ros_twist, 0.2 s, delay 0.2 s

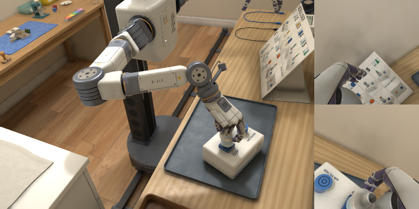R 513 -457 152, 0 1 -100, 95 -32 0, 45, tips 15 16 124, 23 76 125, 7 76 125, -10 43 55, -22 42 51. L 512 -3 372, 0 0 -100, -100 0 0, 96, tips 15 12 123, 21 -106 124, 4 -106 125, -13 -107 122, -28 -104 102. Camera 616 -1060 796, -38 66 -65, 90 41 -10

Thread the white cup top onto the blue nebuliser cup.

right_twist: {linear: {x: 0.001, y: -0.003, z: 0.001}, angular: {x: -0.03, y: -0.02, z: -1.98}}
right_gripper: {position: 0.031}
right_thumb: {thumb_x: 0.000, thumb_y: 0.000, thumb_z: 0.000}
right_index: {index_x: 0.000, index_y: 0.000, index_z: 0.000}
right_middle: {middle_x: 0.000, middle_y: 0.000, middle_z: 0.000}
right_ring: {ring_x: 0.000, ring_y: 0.000, ring_z: 0.000}
right_little: {little_x: 0.000, little_y: 0.000, little_z: 0.000}
left_twist: {linear: {x: 0.000, y: 0.000, z: 0.000}, angular: {x: 0.00, y: 0.00, z: 0.00}}
left_gripper: {position: 0.096}
left_thumb: {thumb_x: 0.000, thumb_y: 0.000, thumb_z: 0.000}
left_index: {index_x: 0.000, index_y: 0.000, index_z: 0.000}
left_middle: {middle_x: 0.000, middle_y: 0.000, middle_z: 0.000}
left_ring: {ring_x: 0.000, ring_y: 0.000, ring_z: 0.000}
left_little: {little_x: 0.000, little_y: 0.000, little_z: 0.000}
